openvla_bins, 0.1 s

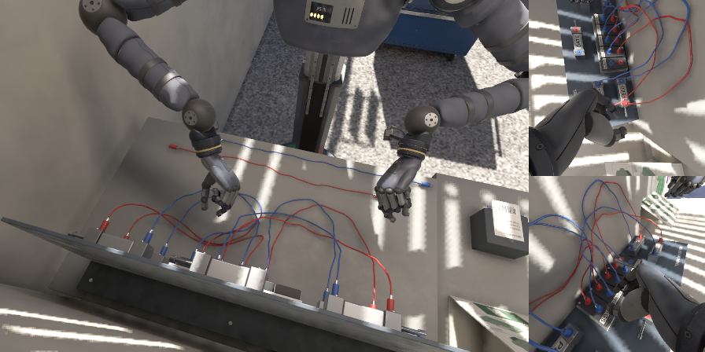R -124 78 717, -40 88 25, 91 40 6, 11, tips 15 28 124, 15 65 125, 6 43 74, -10 40 66, -21 39 60. L 321 91 711, 33 92 22, 91 -37 19, 10, tips 15 -29 124, 16 -65 125, 7 -43 74, -10 -40 66, -22 -40 59. Base. Camera 848, -1 -48 -88

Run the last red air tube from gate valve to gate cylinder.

121 117 131 125 135 140 30 128 128 128 128 128 128 128 128 128 128 128 128 128 128 128 129 126 134 128 124 121 28 128 128 128 128 128 128 128 128 128 128 128 128 128 128 128 128 128 128
